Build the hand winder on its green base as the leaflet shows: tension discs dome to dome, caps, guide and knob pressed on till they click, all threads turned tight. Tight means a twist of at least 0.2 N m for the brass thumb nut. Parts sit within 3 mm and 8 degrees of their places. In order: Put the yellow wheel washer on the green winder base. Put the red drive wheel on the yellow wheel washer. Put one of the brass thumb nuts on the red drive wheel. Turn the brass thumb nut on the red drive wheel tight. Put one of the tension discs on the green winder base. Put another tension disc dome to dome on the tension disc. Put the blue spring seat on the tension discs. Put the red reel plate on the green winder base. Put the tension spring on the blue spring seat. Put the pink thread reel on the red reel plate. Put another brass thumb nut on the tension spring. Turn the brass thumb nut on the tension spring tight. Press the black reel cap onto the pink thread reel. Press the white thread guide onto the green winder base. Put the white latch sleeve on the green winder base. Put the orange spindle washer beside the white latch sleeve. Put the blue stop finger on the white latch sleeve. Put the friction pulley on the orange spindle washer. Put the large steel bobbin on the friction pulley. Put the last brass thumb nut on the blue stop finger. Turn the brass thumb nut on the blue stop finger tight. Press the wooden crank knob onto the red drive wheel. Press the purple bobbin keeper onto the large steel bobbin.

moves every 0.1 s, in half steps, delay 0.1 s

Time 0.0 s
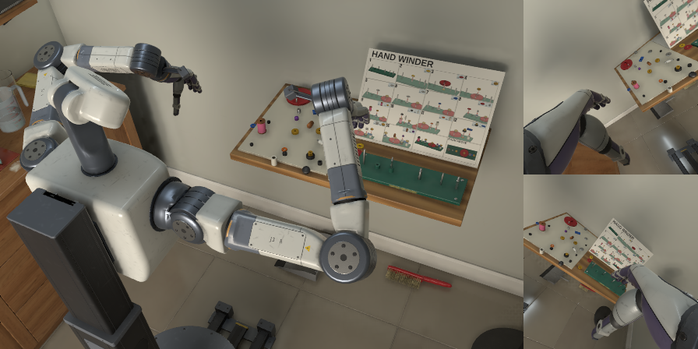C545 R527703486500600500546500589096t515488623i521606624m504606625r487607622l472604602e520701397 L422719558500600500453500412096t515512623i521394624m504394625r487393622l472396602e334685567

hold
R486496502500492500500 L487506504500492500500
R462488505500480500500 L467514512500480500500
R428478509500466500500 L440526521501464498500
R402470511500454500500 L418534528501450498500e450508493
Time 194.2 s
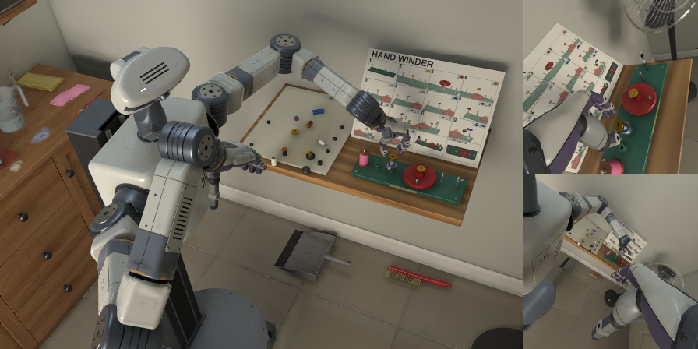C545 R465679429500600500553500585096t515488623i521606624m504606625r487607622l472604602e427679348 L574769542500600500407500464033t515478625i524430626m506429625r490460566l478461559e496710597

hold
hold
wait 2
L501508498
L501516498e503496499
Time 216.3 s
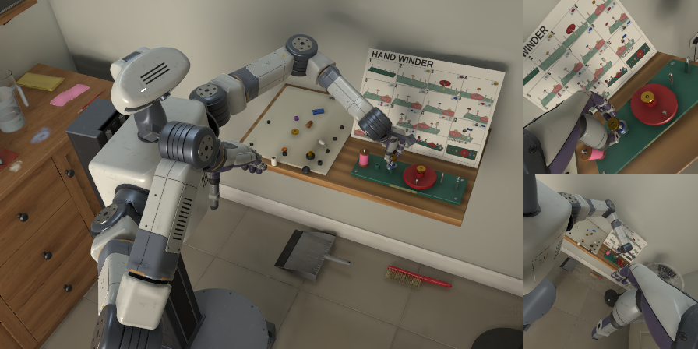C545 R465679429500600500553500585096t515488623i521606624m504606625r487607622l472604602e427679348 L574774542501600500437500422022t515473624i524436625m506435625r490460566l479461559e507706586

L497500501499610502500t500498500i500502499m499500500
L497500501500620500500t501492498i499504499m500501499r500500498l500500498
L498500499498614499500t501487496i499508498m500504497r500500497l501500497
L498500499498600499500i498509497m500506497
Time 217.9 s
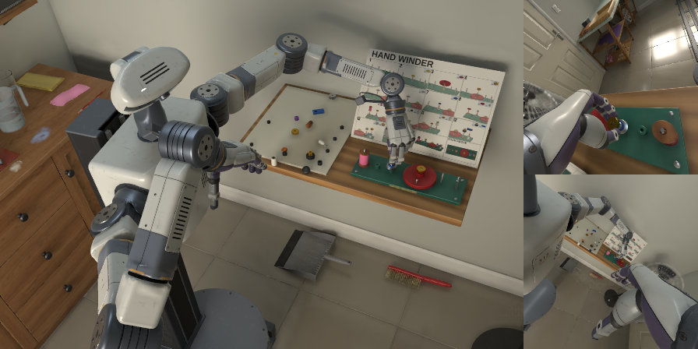C545 R465679429500600500553500585096t515488623i521606624m504606625r487607622l472604602e427679348 L574775542500600500498500600018t514470624i524437626m506437625r490459557l478459552e502708591

L497500501500622500500t502489497e580510395
L499500502502622501500t502488497m500505498e576498386
L499498502502622501500t502486496i499508497m500506498
L500498500502608501500t501491498i499505499m500504499
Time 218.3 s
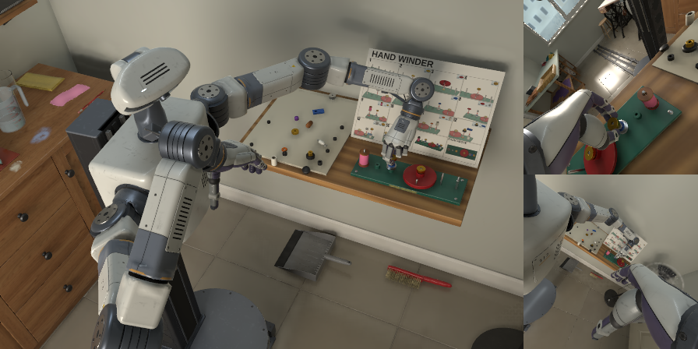C545 R465679429500600500553500585096t515488623i521606624m504606625r487607622l472604602e427679348 L574775542501600499572500569018t514471624i524438626m506437625r490457556l478458551e517711571

L499500502502572501500t500499500i500501500m500501500
L499498502502536501500t500502500i500498500m500498500
Lt500504500i500497500m500496500
L499500502502504501500t500505500i500492500m500494500r500501501l500501501
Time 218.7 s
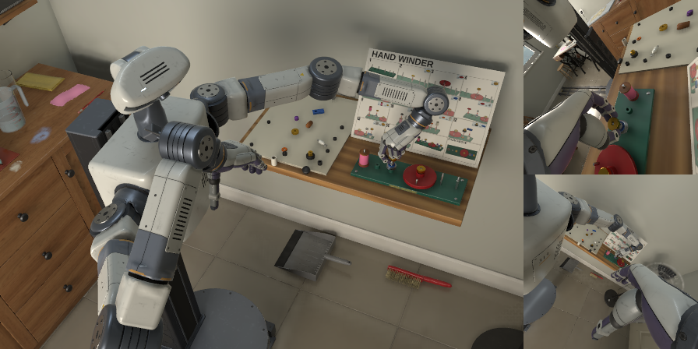C545 R465679429500600500553500585096t515488623i521606624m504606625r487607622l472604602e427679348 L574774542500600500597500523021t514473625i524437626m506437625r490457556l478458551e523710560

Lt500505500i500493500m500494500r500501502l500500503
Lt501501500i500496499r500502506l500501504
Lm500499500r500501504l501503504
Lr500501507l501502505
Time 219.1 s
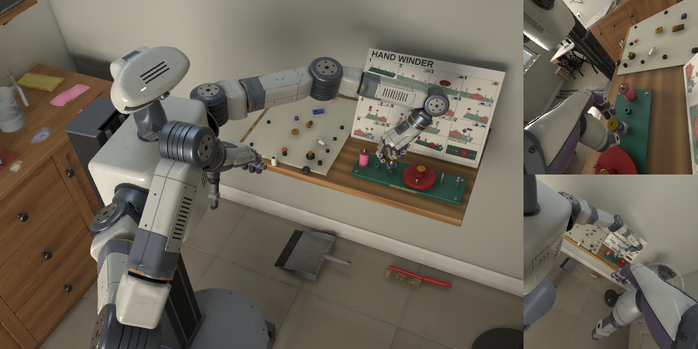C545 R465679429500600500553500585096t515488623i521606624m504606625r487607622l472604602e427679348 L574774542500600500598500521032t514478625i524430626m506430625r490458558l478459554e523710559

L500500500500486500500r500501505
L500500500500454500500e489498526
L500502500500422500500l500500502
L499500502500402500500r500500501
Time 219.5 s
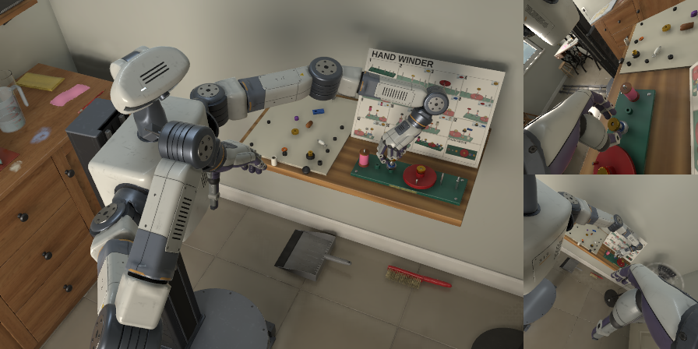C545 R465679429500600500553500585096t515488623i521606624m504606625r487607622l472604602e427679348 L574774542500600501595500532031t515476624i524430625m506430625r490460565l479461558e522711561

L499498502498394499500e450494594
L499498502499390497500
L500498500499388497500
L498498499498388499500
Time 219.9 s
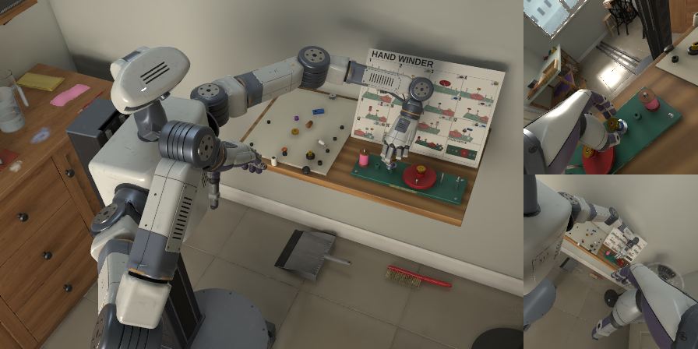C545 R465679429500600500553500585096t515488623i521606624m504606625r487607622l472604602e427679348 L574775542500600501553499585031t515476624i524430625m506430625r490460566l478461560e514710577

L500498500498388499500
L500498500498388499500e422482575
L500498500499394497500
L498498499499406497500
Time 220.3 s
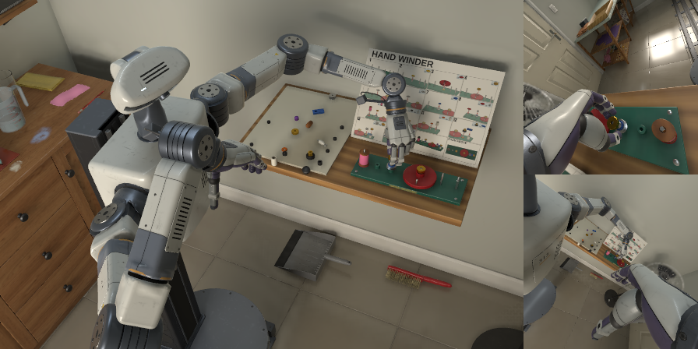C545 R465679429500600500553500585096t515488623i521606624m504606625r487607622l472604602e427679348 L574775542499600502480498598031t515476624i524430625m506430625r490460566l478461560e499708594

L499500497499418497500
L499500497499424497500
L501500498499426497500
L498498499498426499500
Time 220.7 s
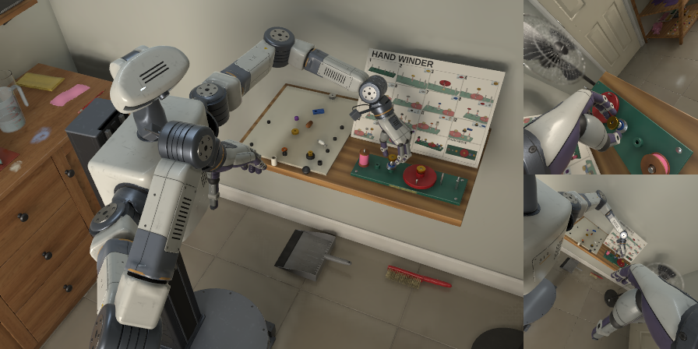C545 R465679429500600500553500585096t515488623i521606624m504606625r487607622l472604602e427679348 L574775542499600501425499566031t515476624i524430625m506430625r490460566l478461560e489706601

L500498500500424500500
L500500500500422500500
L503500499501418498500
L503500499501410498500e536498478
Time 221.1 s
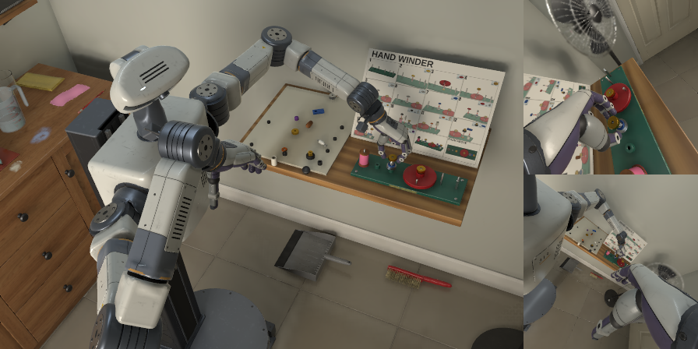C545 R465679429500600500553500585096t515488623i521606624m504606625r487607622l472604602e427679348 L573774542499600500404499526031t515476624i524430625m506430625r490460566l478461560e489706601

L503498499501400498500
L503498499500394500500e566496450
L500502500502390501500t500497500i500502500m500502500
L500500500502398501500t500495500i500504500m500505500
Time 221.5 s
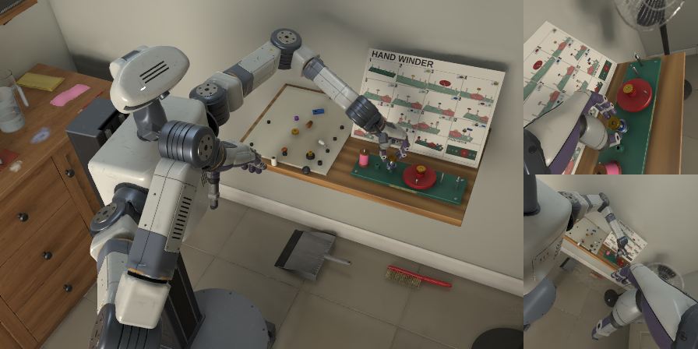C545 R465679429500600500553500585096t515488623i521606624m504606625r487607622l472604602e427679348 L574774542500600499411500454031t515476624i524430625m506430625r490460566l478461560e501706592

L500500500502414501500t500495500e559498440
L500500500502448501500t500495500i500504500m500505500
L500500500502486501500t500495500i500504500m500505500
L499502502501536503500t500501500i500504500m500505500
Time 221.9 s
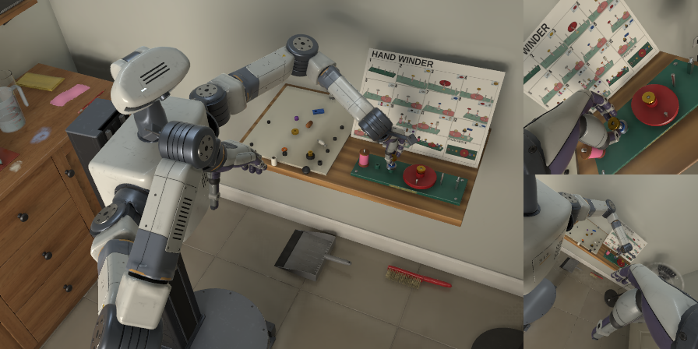C545 R465679429500600500553500585096t515488623i521606624m504606625r487607622l472604602e427679348 L574774542501600500442500419022t515472625i524434625m506435625r490460566l478461560e508705585

L499502502501578503500i500504500m500500499
L499502502499602502500t500494499i499501500m500502499
L498500499500610500500t501486497i499502499m500503499r500500498l501499498
L499500497498608499500t501482495i499505498m500506498r500500497
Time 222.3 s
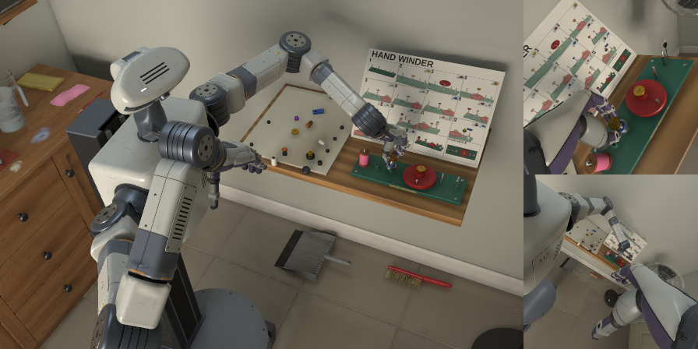C545 R465679429500600500553500585096t515488623i521606624m504606625r487607622l472604602e427679348 L574775542499600501414500449021t515473625i524436626m506437625r490460566l478461560e501706592

L499500497498602499500i499507497m499507497l501500497
L501500498497596501500i499509498m499508497r500500497l501500497
L499498497497586501500r500500497
L499498497498578499500r500500497l500500498
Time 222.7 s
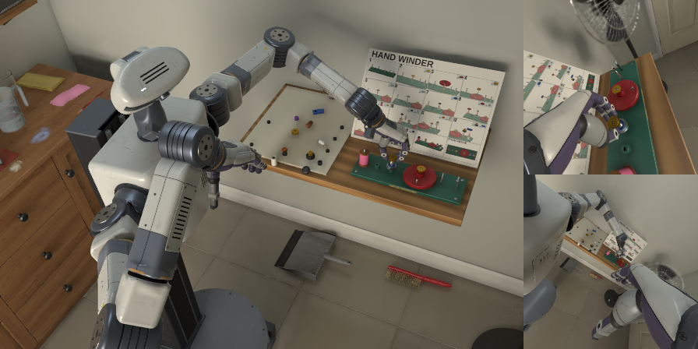C545 R465679429500600500553500585096t515488623i521606624m504606625r487607622l472604602e427679348 L574775542499600501403499524018t515469624i524435625m505438625r490460562l479460556e489706601

L499500497498574499500r500500497l500500498
L498500499500574500500
L498498499500574500500i498509497r500499497l500499498e519496489
L498498499500576500500
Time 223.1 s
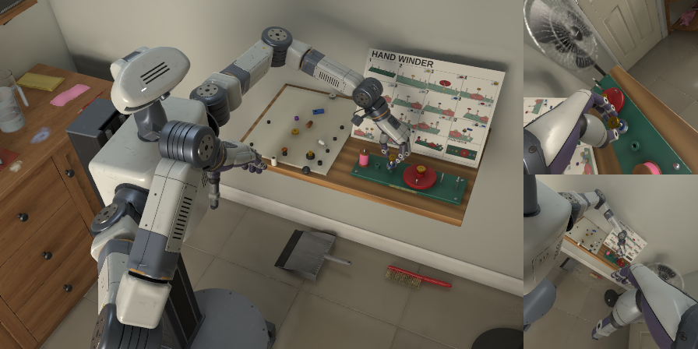C545 R465679429500600500553500585096t515488623i521606624m504606625r487607622l472604602e427679348 L574775542499600500422499563018t514469624i524436626m505438625r491460559l479460554e489706601

L499498497500582500500
L496498498500590500500r499499498l500499498
L496498498499600502500
L496500498499606502500
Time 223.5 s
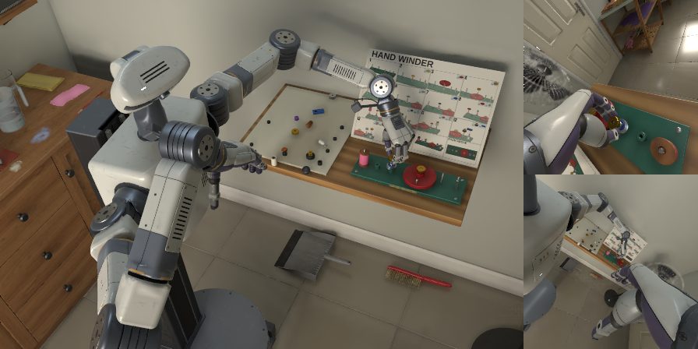C545 R465679429500600500553500585096t515488623i521606624m504606625r487607622l472604602e427679348 L574775542500600501466499594018t514470624i523436625m505438625r490459557l479459552e496707596

L496498498499612502500m501507497r500498499
L496498500500612500500
L496498500500614500500e577506400
L497498501502612501500
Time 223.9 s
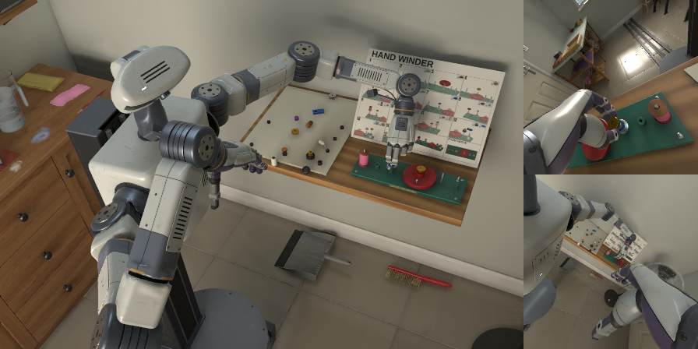C545 R465679429500600500553500585096t515488623i521606624m504606625r487607622l472604602e427679348 L574775542500600500538500592018t514470624i523436625m506438625r490457556l478459551e510711582

L497498501502612501500e559494397
L496498503502608501500t502487497i499505499m500505499
L498498504503582499500t501495499i500502500m500502500
L498498504504546500500t500501500i500499500m500499500
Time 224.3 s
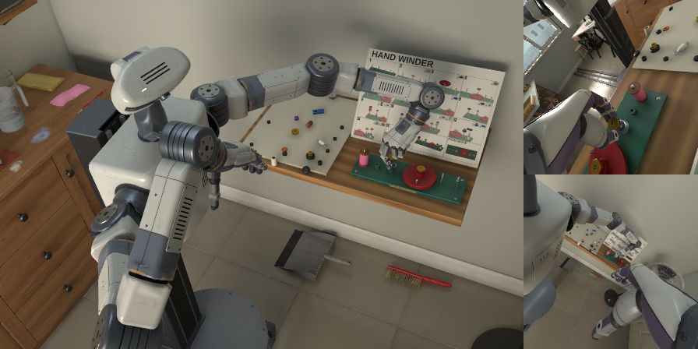C545 R465679429500600500553500585096t515488623i521606624m504606625r487607622l472604602e427679348 L574775541500600499591501541018t514471625i523437625m506438625r490457556l478459551e522710563

L498498504504520500500t499502500i500497500m500496500
Lt499504500i500495500m500495500
Lt500504500i500495500m500493500r500501502l501502502
L500500500500500500500t501503500r500502506l500502505
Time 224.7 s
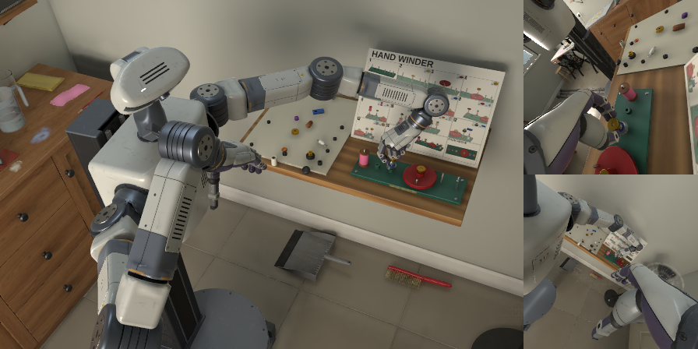C545 R465679429500600500553500585096t515488623i521606624m504606625r487607622l472604602e427679348 L574774542500600500598500521025t513474625i523434625m506435626r490457556l478459551e523710559

Lt502501500r500502504l501502505
L500500500500494500500r500503504l500501503
L500502500500464500500r500501505l500500502
L502502501500432500500l500500502
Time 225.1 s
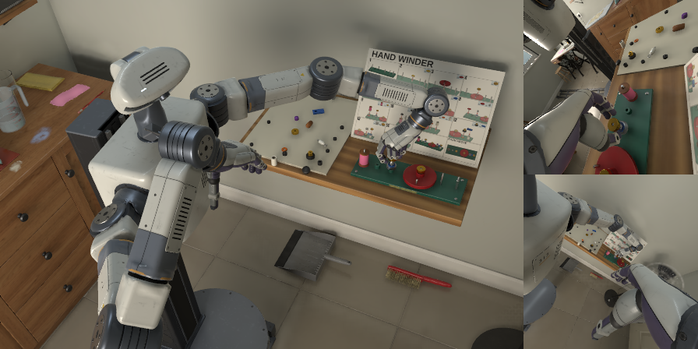C545 R465679429500600500553500585096t515488623i521606624m504606625r487607622l472604602e427679348 L574774542500600500598500522031t515477625i523431625m506430625r490459561l479461556e523710560

L501500503501404498500e467498573
L499500502501392498500r500500502l501500502
L499498502498388499500
L500498500498386499500l500500502e428490603
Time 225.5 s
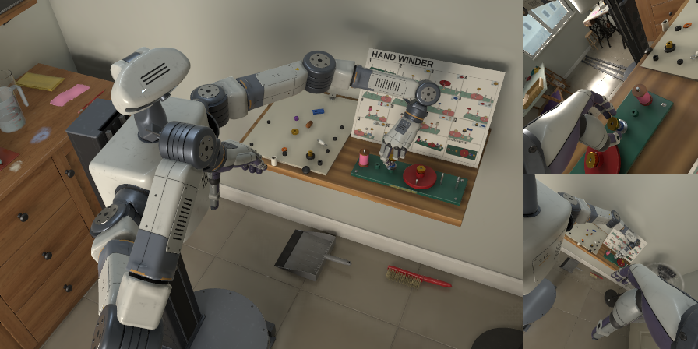C545 R465679429500600500553500585096t515488623i521606624m504606625r487607622l472604602e427679348 L574775542500600502571499571031t515477625i523431625m506430625r490460565l479461558e517710571

L500498500498388499500l500500501
L498500499498386499500
L497500501499390497500
L497498501499394497500
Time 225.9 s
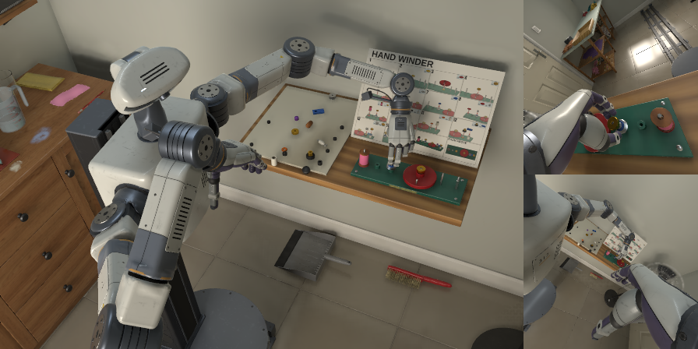C545 R465679429500600500553500585096t515488623i521606624m504606625r487607622l472604602e427679348 L574775542499600501502499600031t515477625i523431625m506430625r490460566l479461560e504709590

L500498500499406497500
L501500498499416497500
L501500498499422497500
L499500497498424499500
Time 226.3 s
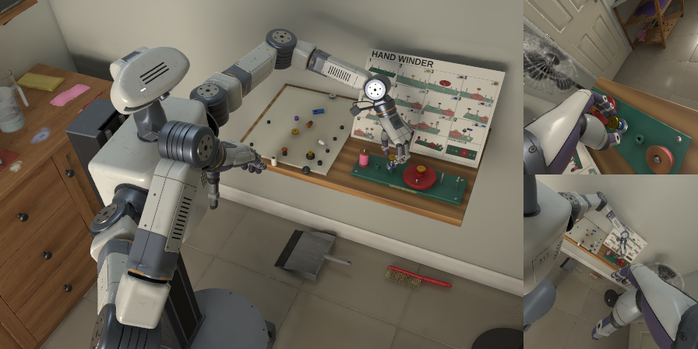C545 R465679429500600500553500585096t515488623i521606624m504606625r487607622l472604602e427679348 L574775542499600501441499580031t515477625i523431625m506430625r490460566l479461560e492707600

L498500499498426499500e489492508
L500500500500426500500
L501498498500422500500
L501500498500418500500
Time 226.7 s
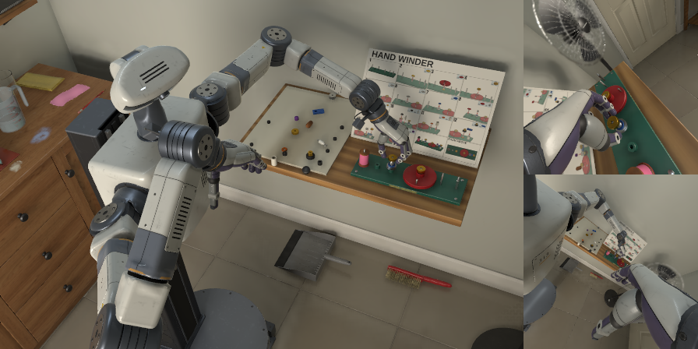C545 R465679429500600500553500585096t515488623i521606624m504606625r487607622l472604602e427679348 L573775542499600500409499542031t515477625i523431625m506430625r490460566l479461560e489706602

L503500499501412498500
L502500501503402499500
L502500501503392499500
L502500501500386500500e574504439
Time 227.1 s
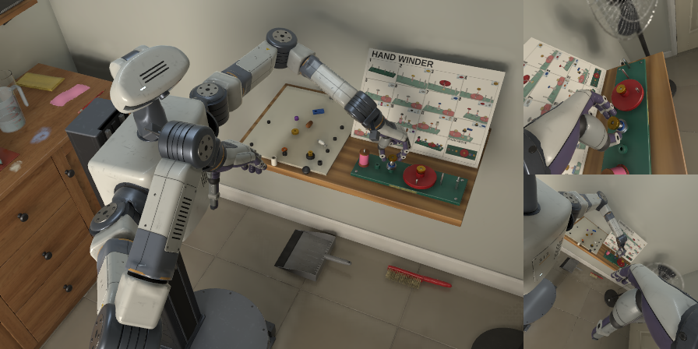C545 R465679429500600500553500585096t515488623i521606624m504606625r487607622l472604602e427679348 L573775542500600500401500484031t515477625i523431625m506430625r490460566l479461560e494706598

L501500498500390500500t500493500i500505500m500505500
L501500498502402501500
L498500499504426502500t500494500i500505500m500505500
Lt500499500i500505500m500506500
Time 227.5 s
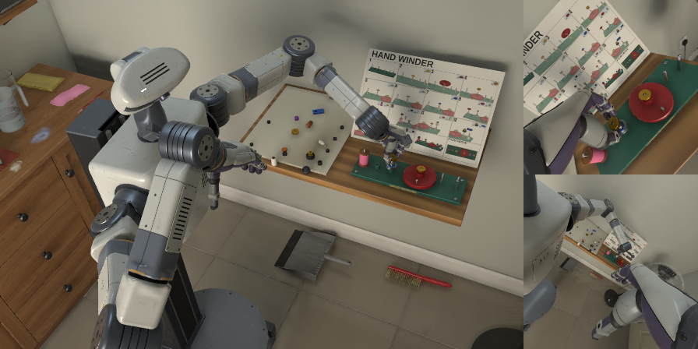C545 R465679429500600500553500585096t515488623i521606624m504606625r487607622l472604602e427679348 L574774542501600499437500423024t515473625i523434625m506433626r490460566l479461560e507708587

L499502502501504503500i500505500m500506500
L499502502499554502500t500496499i500501500m500501500
L499502502499592502500t501490498i500502499m500501499r500499499l500500499
L498502499500610500500t501484496i499504498m500503498r500500497l500500497e432490569
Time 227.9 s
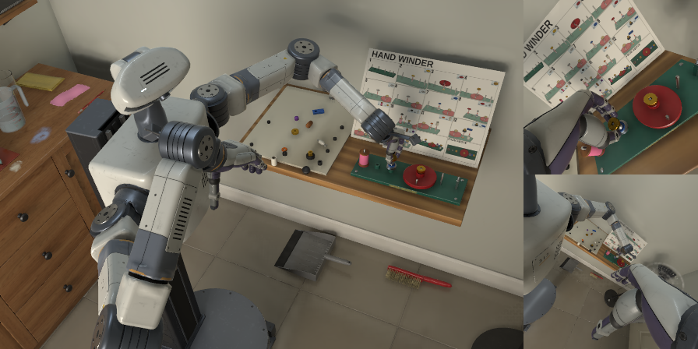C545 R465679429500600500553500585096t515488623i521606624m504606625r487607622l472604602e427679348 L574775542500600500439500421020t515473625i524437626m506438626r490460566l479461560e507708586

L500500500500614500500t501483495i499507498m500506497l501500497
L500500500500612500500r500500497
L500500500498608499500i499509497m499507497r500500497l501499497
L500500500497596501500r500500497
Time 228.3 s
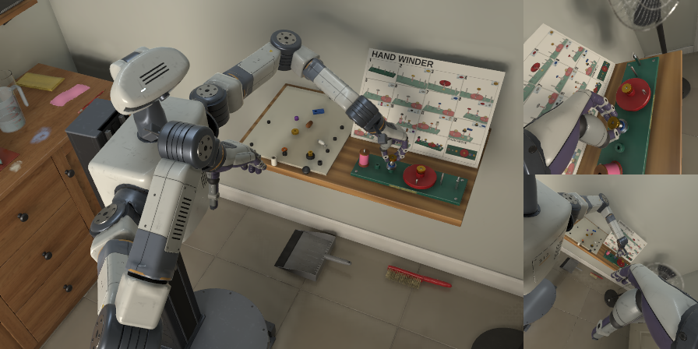C545 R465679429500600500553500585096t515488623i521606624m504606625r487607622l472604602e427679348 L574775542499600501401499484018t515469625i524436626m507437625r490460563l479461557e495707598

L500500500497584501500r500500497
L500500500498578499500r500500497l500500498
L500500500498576499500
L500500500498574499500
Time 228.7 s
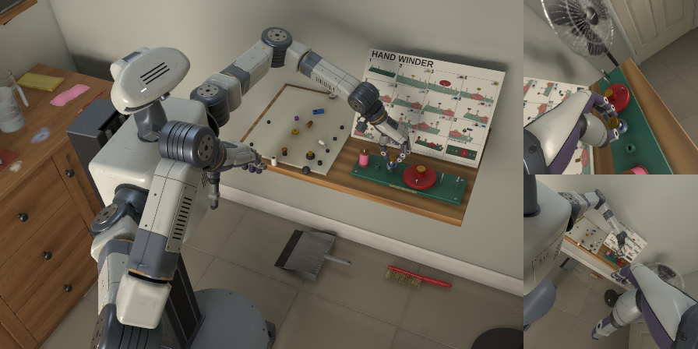C545 R465679429500600500553500585096t515488623i521606624m504606625r487607622l472604602e427679348 L574775542499600501409499542017t515469624i524436625m505437625r491460560l479460554e489707602

L500500500500574500500r499499498l500499498
L500500500500580500500e530500481
L500500500500584500500
L500498500498590499500r500498499l500499499
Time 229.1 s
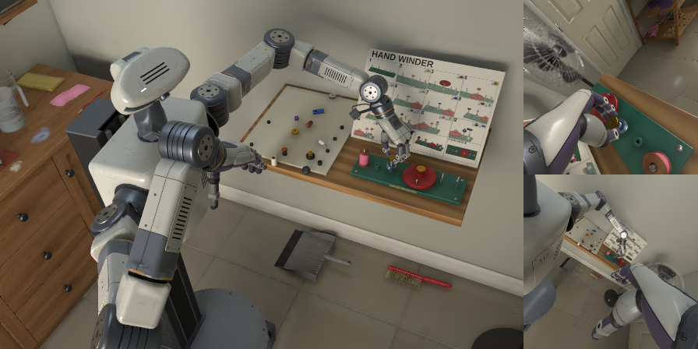C545 R465679429500600500553500585096t515488623i521606624m504606625r487607622l472604602e427679348 L574775542500600501442499581017t515469624i524436625m505437625r490459557l479459552e492707600

L498500499499600502500
L498500499499610502500e576510429
L499500497500614500500t501488497i498507498m501506498r500499499
L498498499500616500500
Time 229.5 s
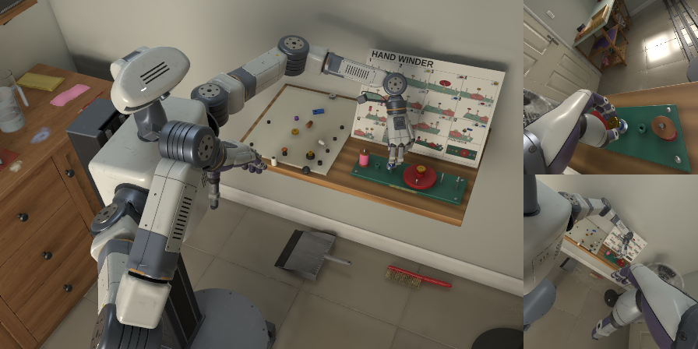C545 R465679429500600500553500585096t515488623i521606624m504606625r487607622l472604602e427679348 L574775542500600500504500600017t514469624i524437625m505437625r490458556l478458551e503709590

L498500499500614500500t501487496i499508498
L498500499502616501500t501484495i499508498m500507497
L498500499502614501500t502484495e555498400
L497498501502604501500t501489498i499505499m500504499
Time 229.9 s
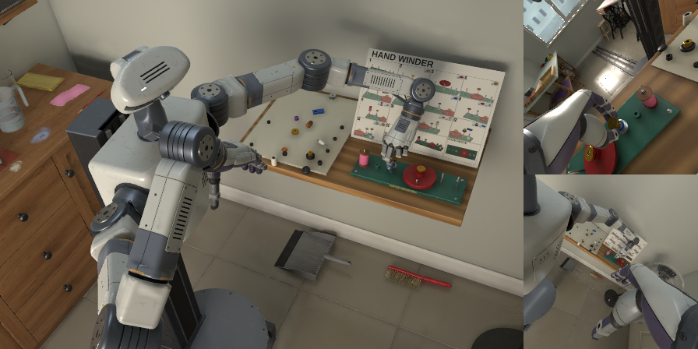C545 R465679429500600500553500585096t515488623i521606624m504606625r487607622l472604602e427679348 L574775542500600499579500561018t514470625i524438625m506437625r490457556l478458551e520712566

L497498501502572501500t500497500i500501500m500501500
L497500501502540501500t500501500i500498500m500498500
L499500502t500503500i500496500m500496500
Lt500505499i500493500m500493500r500500501l500500501
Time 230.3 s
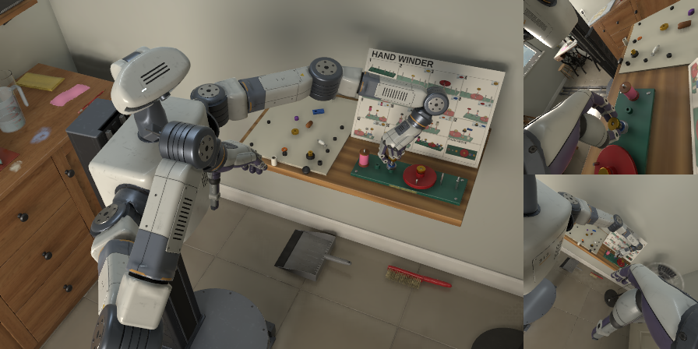C545 R465679429500600500553500585096t515488623i521606624m504606625r487607622l472604602e427679348 L574775542500600499597501523021t515473625i524437625m506437625r490457556l478458551e523711560

L500500500503500499500i500495500r500501504l500501503
Lr500503505l501503504
Lt501500500i500499500r500502506l500501504
Lr500501503l500501502
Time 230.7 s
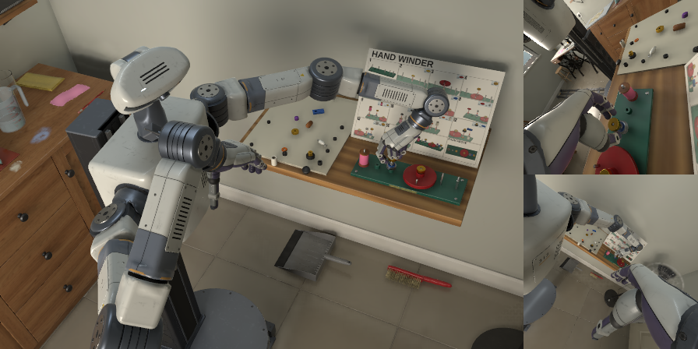C545 R465679429500600500553500585096t515488623i521606624m504606625r487607622l472604602e427679348 L574775542500600500598500521031t514477624i524431625m507430625r490459559l478460553e523711560

L501502503500476500500r500500502l500500502
L501502503500442500500r500500502
L499502502500408500500l501500502e468500567
L499500502500390500500r500500502
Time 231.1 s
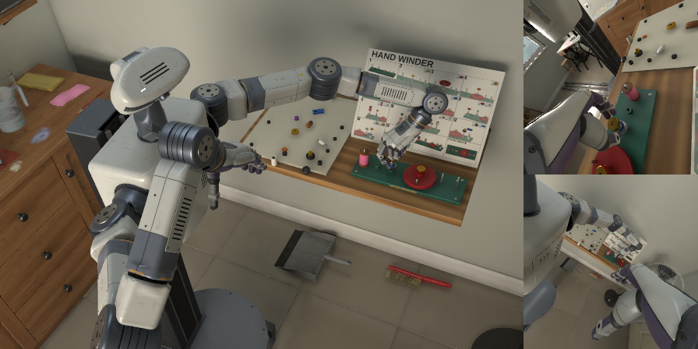C545 R465679429500600500553500585096t515488623i521606624m504606625r487607622l472604602e427679348 L574775542500600500593500537031t515476625i524430625m507430625r490460563l478461556e522712562

L499498502500382500500r500500502l500500502
L500496500498382499500r500500502l500500502e428490607
L500498500499378497500
L498498499499380497500
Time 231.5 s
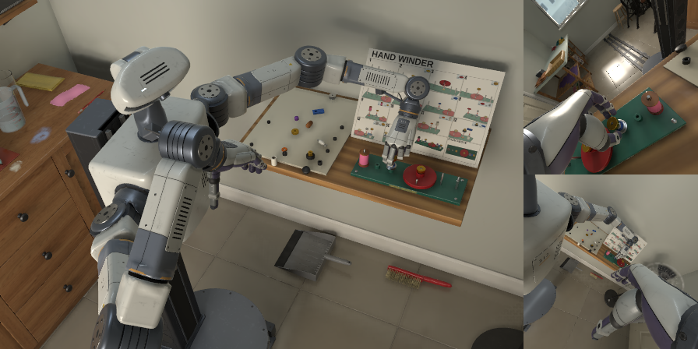C545 R465679429500600500553500585096t515488623i521606624m504606625r487607622l472604602e427679348 L574775542499600501542499591031t515476625i524430625m507430625r490460565l479461558e512711580

L498498499498386499500
L498498499496398498500
L500500500499404497500
L500500500501414498500
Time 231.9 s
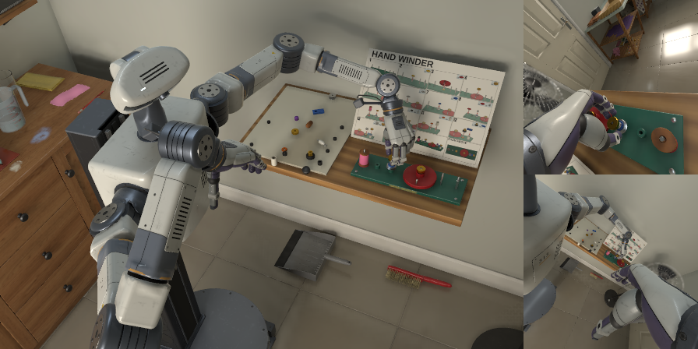C545 R465679429500600500553500585096t515488623i521606624m504606625r487607622l472604602e427679348 L574775542499600501467499594031t515476625i524430625m507430625r490460566l479461559e497708596

L499498497499424497500
L499500497499428497500
L499500497498428499500
L501500498500426500500
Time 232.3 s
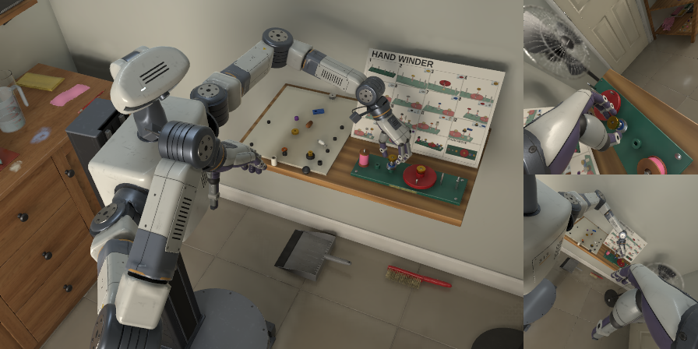C545 R465679429500600500553500585096t515488623i521606624m504606625r487607622l472604602e427679348 L573775542500600501423499564031t515476625i524430625m507430625r490460566l479461559e489707601

L500500500500424500500
Re500502500 L500500500501418498500e519494489
L502498501501408498500
L504496500501400498500
